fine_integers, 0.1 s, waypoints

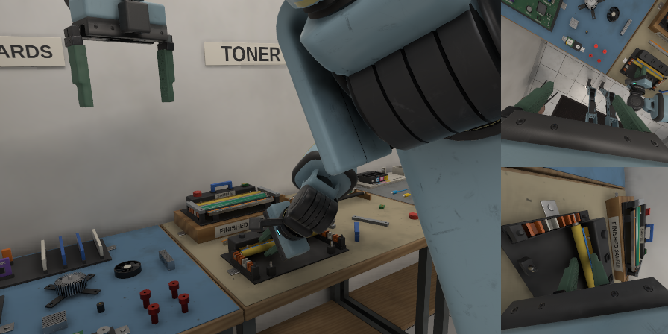R 471 -38 36, 75 -21 -63, 61 -17 78, 24. L 426 284 387, 0 0 -100, 0 -100 0, 110. Base. Camera -39 533 384, 68 -70 -21, -73 -69 -5
47143,-3833,3582,18744,14112,6742,2389,42583,28391,38667,31412,9,18,11000,0,0,0

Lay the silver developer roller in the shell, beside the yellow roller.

47318,-9026,8131,18706,14127,6748,2389,42540,28443,38649,31415,16,12,11000,-8,-13,-5
